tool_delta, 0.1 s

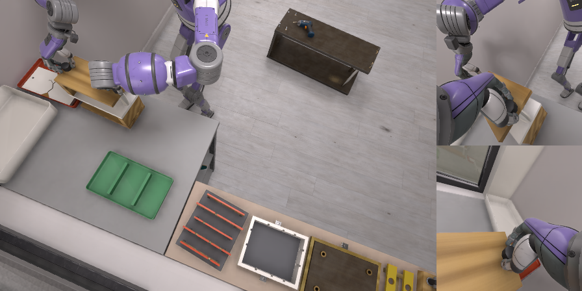R -559 735 590, 0 100 0, -91 0 -42, 32, tips 14 25 124, 22 72 125, 4 71 125, -13 68 121. L -353 735 500, 1 100 0, 61 0 -79, 30, tips 17 -24 124, 22 -69 126, 4 -70 125, -13 -64 121. Base. Camera 1721, 3 94 35, 100 -3 0

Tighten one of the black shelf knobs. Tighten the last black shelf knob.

R498499500501499443514t502490500i500505500m500504500r500509500 L500499500500500443515t498507500i499489499m500494500r500488500 B500500500
